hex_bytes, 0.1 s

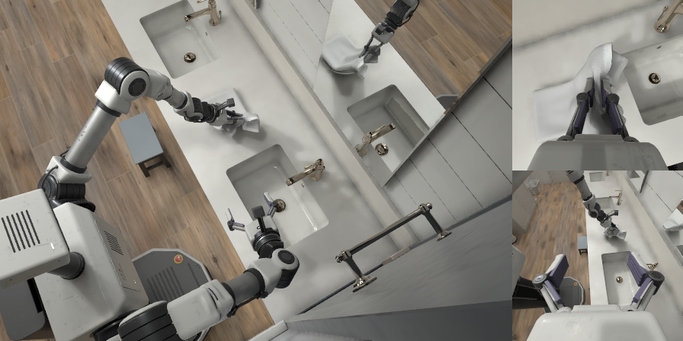R -38 1010 295, -37 44 82, 91 0 41, 96. L -85 1362 733, 69 69 20, 18 10 -98, 10. Camera 1518, -1 93 36, 100 1 0

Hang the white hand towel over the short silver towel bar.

8167FB7F480080080000080E8007EA800800800F12
